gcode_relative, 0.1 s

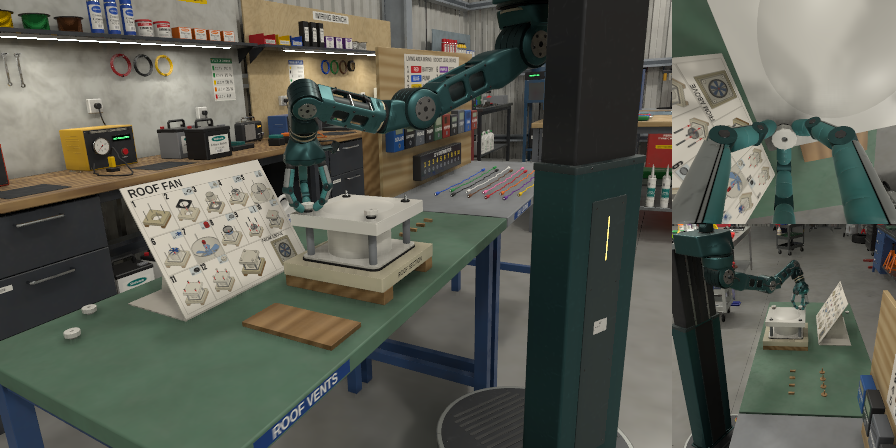R 174 560 988, 0 0 -100, -96 28 0, 23, tips 0 -19 151, 17 10 151, -18 10 152. Base. Camera -839 1011 1233, 86 -44 -26, -47 -88 -6

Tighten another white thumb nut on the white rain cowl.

G91 G1 X0.7 Y-0.4 Z-0.1 A0.0 B0.1 C-2.0 S8.5
M100 (thumb) 0.0 -13.0 8.0
M100 (index) 16.1 9.0 12.0
M100 (middle) -16.8 9.9 11.9
